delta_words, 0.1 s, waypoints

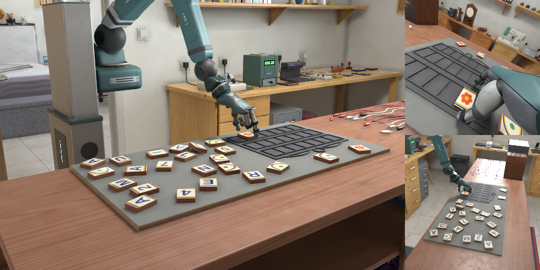R 142 341 1281, 26 95 19, 58 0 -81, 47, tips 15 4 124, 15 90 125, 6 43 74. Base. Camera 384, 0 27 96, 100 1 0

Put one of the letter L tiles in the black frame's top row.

R left 8 up 10 near 4 tipnear 1 ccw 4 tipleft 4 open 1t500499500i500501500m500500500 B500500500
